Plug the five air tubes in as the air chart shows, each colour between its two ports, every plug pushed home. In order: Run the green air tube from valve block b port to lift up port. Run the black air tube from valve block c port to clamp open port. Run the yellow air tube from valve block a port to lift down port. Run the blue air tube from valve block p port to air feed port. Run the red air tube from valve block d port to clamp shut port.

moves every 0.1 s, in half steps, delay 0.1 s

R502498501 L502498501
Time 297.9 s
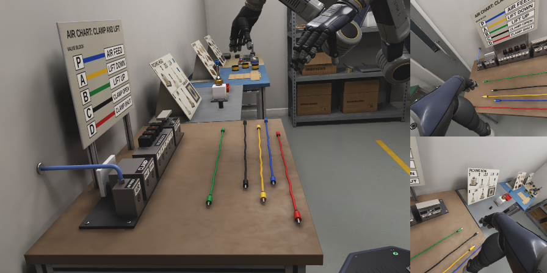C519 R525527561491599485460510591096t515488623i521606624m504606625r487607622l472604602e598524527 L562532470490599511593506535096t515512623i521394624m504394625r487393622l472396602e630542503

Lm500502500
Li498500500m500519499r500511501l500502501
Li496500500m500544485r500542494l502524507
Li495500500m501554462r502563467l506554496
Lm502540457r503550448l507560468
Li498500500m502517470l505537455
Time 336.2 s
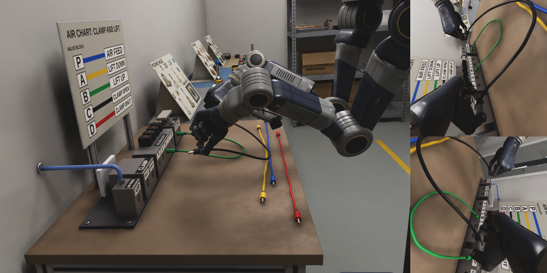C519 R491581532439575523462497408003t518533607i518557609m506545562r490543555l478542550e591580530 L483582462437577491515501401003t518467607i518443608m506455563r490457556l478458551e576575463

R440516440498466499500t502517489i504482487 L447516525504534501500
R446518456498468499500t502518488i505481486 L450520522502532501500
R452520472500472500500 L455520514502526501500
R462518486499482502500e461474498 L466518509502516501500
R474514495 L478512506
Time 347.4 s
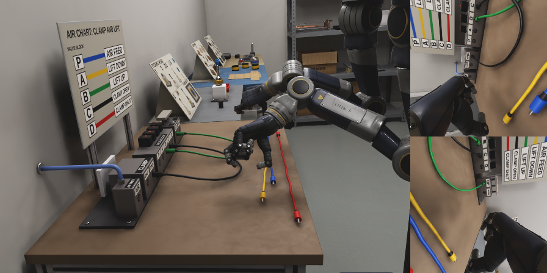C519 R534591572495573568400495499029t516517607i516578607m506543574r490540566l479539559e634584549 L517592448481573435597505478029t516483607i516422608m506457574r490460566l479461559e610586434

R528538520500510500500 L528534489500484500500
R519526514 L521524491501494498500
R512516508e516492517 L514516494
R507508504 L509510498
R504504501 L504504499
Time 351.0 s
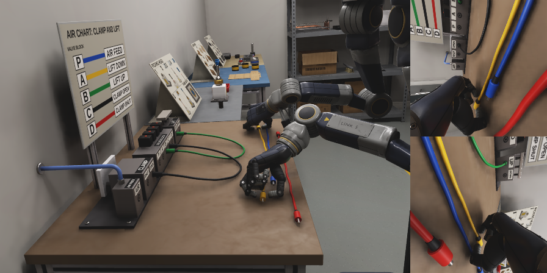C519 R540608580508573568400506505012t517528606i517567607m507543574r490540566l479539559e637583551 L523608443484573434598505482012t515472606i517434608m506457575r490460566l479461559e610583416

Ri500496501 Li501505500
Rt500502500i500496500 Lt502498500
Rt500502500i500496500 Lt502498500i501505500
Rt500503500i500495500 Lt501497500i500505500
Lt501497501
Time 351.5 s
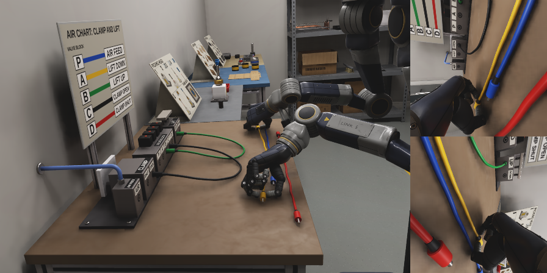C519 R539608580508573568400506505006t517532606i518563607m507543574r490540566l479539559e637583551 L523608443484573434598505482006t516469606i518439607m506457575r490460566l479461559e610583416

Rt500503500i500496501 Lt501497501i500505501
Rt501503500i501496501 Lt501499499i500503499m500500499
Rt501498500i500500501 Lt502492496i502509495m500500497r500499498l500500498
Rt501505497i501494497m500500499r500500499l500500499 Lt503485491i503515490r501500497
Rt502513492i503488493m500500497r500500497l500500497 Lt503483490i504516489m500500497l501500497
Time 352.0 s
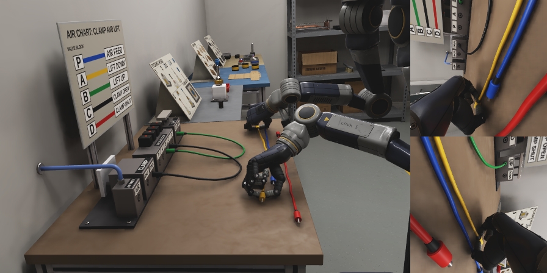C519 R539608580508573568400506505004t517533607i518560607m507543574r490540566l479539559e637583551 L523608443484573434598506482002t517466605i519442607m506457573r490460565l478461558e610583415

Rt502518489i503483490 Lt503482490i503518489m500500497r500500497
Rt502517490i503483490m500500497r500500497l501500497 Lm500500497r500500497l501499498
Rm500500497r500500497 Lm500500497r500500497l501499498
R504508499m500500497l501501498 Lm500500497r500500497l500500498
Rm500500497r500500497l500500498 Lm500500497l500500498
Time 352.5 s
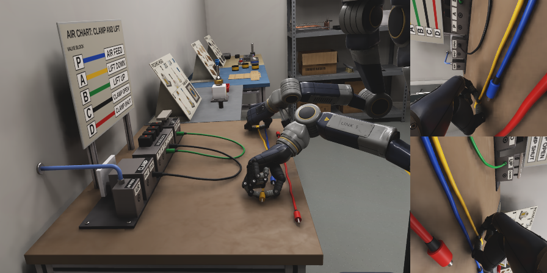C519 R540608580508573568400506505001t518535606i518559607m507543569r490540561l479540555e637583551 L523608443484573434598506482002t517466606i519441608m506457568r490460560l479460555e610583416

Rm500500497l500500498 Lm500500497r500499497l500500498
Rm500500497r500501497l500500498
Lm500499498l500499498
Rm500501498l500501498
Rm500501498r499501499 Lm500499498r499499499
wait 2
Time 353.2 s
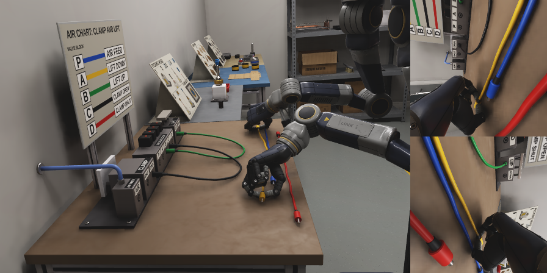C519 R540608580508573568400506505002t518535606i518560607m507544563r490541557l479541551e637583551 L523608443484573434598506482002t517466606i519441608m506455563r490458556l478459551e610583416

R504494501m500501499r500502499l500501500 L502492501r500498499l500499500
R504478501 L504476501
R500452500t501516491i503484491 L502452501t502484491i503517489
R501434498t500511493i502488493r500501499l500500499 L502432501500502500500t502488494i502513493m500499499l500500499
R497416497500496500500t499507496i501492496m500500499 L497416503500506500500t501492496i501509495r500500499
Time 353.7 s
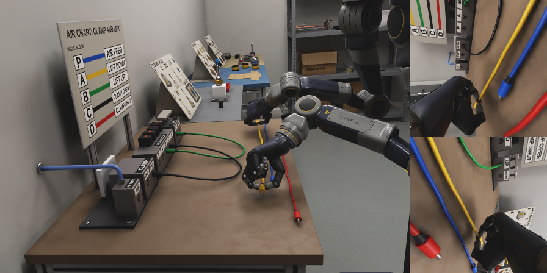C519 R540599580508573568400507505002t518535606i518559608m507545562r490543556l478542551e634584549 L523599443484573434598505481003t517466606i519442608m506455562r490457556l478458551e610584420

R490408499500490500500 L488410505500512500500
R477420502500480500500 L477422508500520500500t501491495i502510494m500500501
R466440503498470499500m500500501 L468440512500528500500t501489494i502511493
R462458504496466501500t501508495i502491495l500500501 L463460515501534498500t502487493i503513492r500500501l501500501
R460472501498466501500t501510494i502489494 L462474519501536498500t502485491i503515490
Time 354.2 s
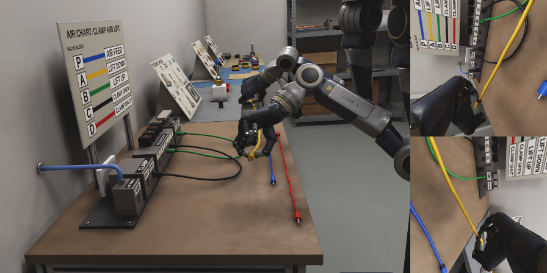C519 R532580580494575566402506483003t517535606i518559608m507545562r490544555l478542550e618586538 L515580446471574439592504461003t517466606i518442608m506455563r490457555l478458550e610586440

R458486501498466501500t501512493i502488492 L462486525500536500500t502483490i504516489
R458496501498464501500t501514492i503486491l501500500 L463496529500536500500t502482489i504518488e489496547
R459500499498464501500t502516491i504484490 L462500533500536500500e487494548
R457498497498464501500t502517490i504483489 L463500537500536500500
R458498495498464501500 L464500540501536498500
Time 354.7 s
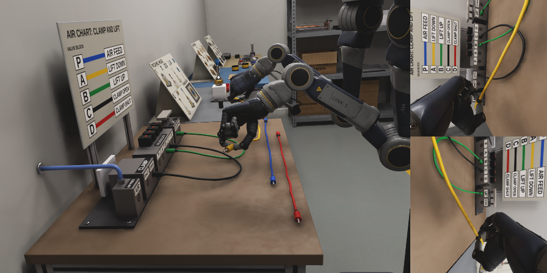C519 R519579580472576559413505452002t516535606i518559608m507545563r490544555l478542551e605585534 L503579455454575452574503433003t517466606i518442608m506455563r490457556l478458551e606584454

R458500493498464501500 L464500542502536499500
R457500490496464501500e445484495 L464500546502536501500
R456502486496466501500e445482497 L465500551500536500500
R455502483498466501500t502516491i503484490 L465502553501536498500
R455502481498464501500t502515491i503485490 L464502554502536499500
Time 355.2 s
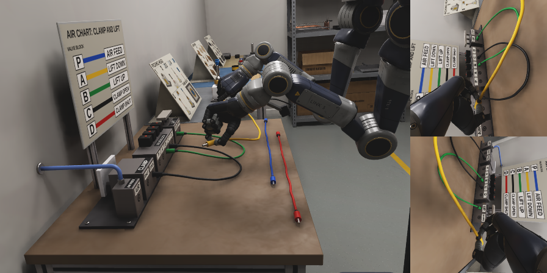C519 R505579576454577544433503425002t516535606i519559608m507545563r490544555l478542551e590580534 L492579469442576471547502412003t517466606i518442608m506455563r490457556l478458551e595580465

R454502477496464501500t501512493i502488492 L466502557502536501500
R456506473496464501500t502513493i501486491 L465506559502536501500
R455508469498464501500t502509495i502490493m500500499 L464508563501536498500e453472528
R453510466498466501500t501508496i501491494 L464510565501534498500e451470528
R451514466498466501500t501507497i498493496 L466514563502534499500e449472519
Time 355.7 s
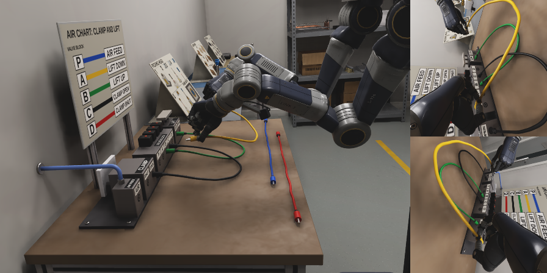C519 R491581568442578523462500407002t516535605i520559608m507545562r490544555l478542551e578574538 L481581487437577492515502401003t517466606i518442608m506455563r490457556l478458551e582574472

R453516468496466501500m500500501 L466518555502536499500e447470510
R457518476496466501500t502507497 L464520542502534499500
R461522485498470501500i502492495 L467522530501530498500
R469520492498480501500t502509496i502490494 L474520518500520500500
R478516496499490502500t502511494i503488493 L481514509502510501500
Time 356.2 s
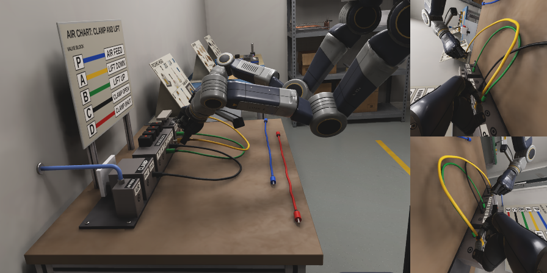C519 R479587562438578504490497401003t516534606i519559608m507545563r490544555l478542551e568567543 L471587499438578511487503401003t517466606i518442608m506455563r490457556l478458551e569566473

R488510499t501510495i502489494 L489510503t501483491i503517489
R494504498t501507497i500492496 L496506501t501488494i503513492m500500499r499500499l500500499
R499500498500500500500i499493496 L498502499t500492496i501509495
R501500498i501492495 Li502509494
hold
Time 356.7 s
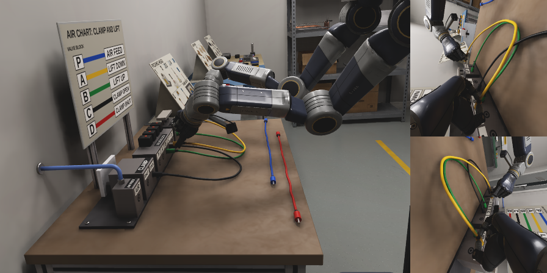C519 R477589561437578503492497400003t516534606i519558608m507545563r490544555l478542551e567566544 L469589500438578512485504401003t517466606i518442608m506455562r489457555l478458550e567565472

Lm500500501
hold
hold
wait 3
R501498496
hold
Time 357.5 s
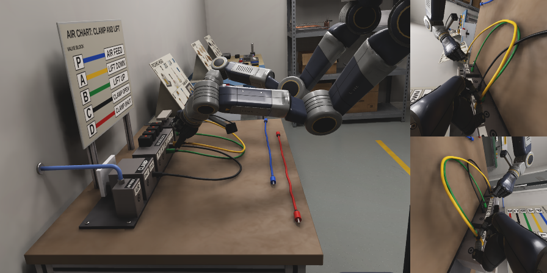C519 R477589561437578503491497400003t516534606i519558608m507545563r490544555l478542551e567566544 L469589500438578512485504401003t517466606i519442608m506455563r489457555l478458550e567565472

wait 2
R502500501 L501500498
R502504501 L501504498
R499512502 L499512498499500502500
R497520503501502498500 L497520495
R495524505499502498500 L495524495501498502500
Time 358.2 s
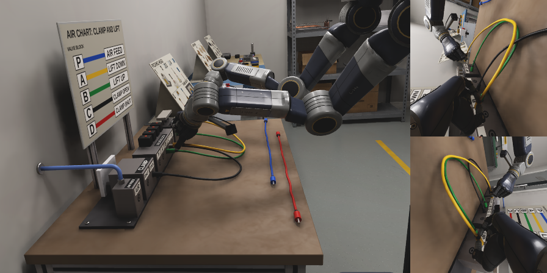C519 R476591562437578503491497400003t516534606i519558608m507545563r490544555l478542551e567566544 L469591500438577512485503401003t517466606i519442608m506455563r489457555l478458550e568566472

R494526507499502498500 L493528494501496502500
R493522504501502496500 L493526494499496504500
R493516502501502496500 L493518496
R496510501 L492510498501498502500
R496506501501502498500 L494504498
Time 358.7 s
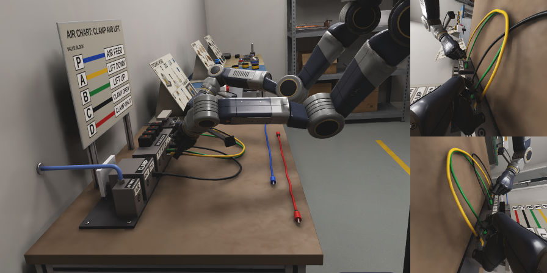C519 R474598563440580504489497401003t516534606i519558608m507545563r490544555l478542551e566565546 L466598499436576510488503401003t517466606i519442608m506455563r489457555l478458550e568567470

L499502498
R498498499
L501498498
hold
hold
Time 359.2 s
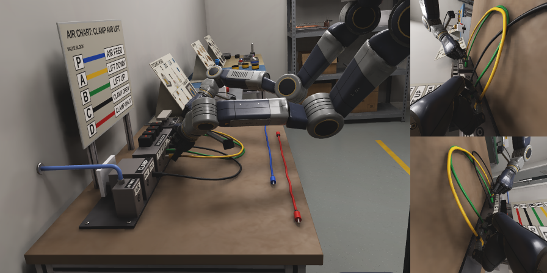C519 R473599564441580504488497401003t516534606i519558608m507545563r490544555l478542551e566564547 L465598499435576511488504401003t517466606i519442608m506455563r489457555l478458550e567567470

hold
L502498499499498502500
R502498499499502502500 L502498499499494502500
R501498498499504502500 L500498500
R499498498 L498498501
R496498499 L496498499502498501500
